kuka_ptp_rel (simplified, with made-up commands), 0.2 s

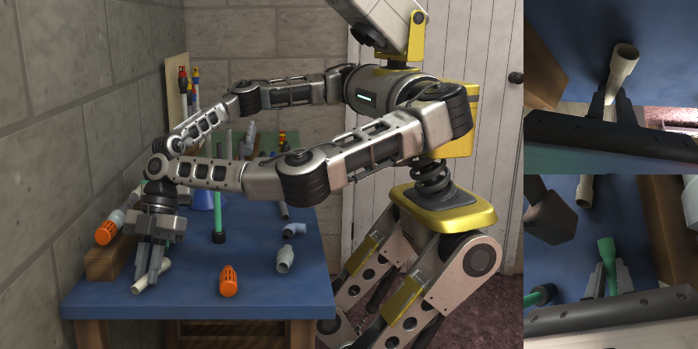R joints 85 13 -105 58 -67 52 -41, 574 8 18, 10 45 -89, 98 -22 0, 18. L joints 71 13 -75 55 -139 92 -81, 613 179 18, 24 40 -89, -86 51 0, 18. Torso joints 297. Base. Camera 551 1044 472, -18 -94 -29, -98 19 -2

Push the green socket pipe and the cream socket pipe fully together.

R: PTP_REL {A1 1.60, A2 0.73, A3 0.20, A4 1.69, A5 0.05, A6 0.83, A7 1.26}
R: GRIP(0.0)
L: PTP_REL {A1 1.19, A2 0.52, A3 0.31, A4 1.32, A5 0.69, A6 1.62, A7 -0.13}
L: GRIP(0.0)
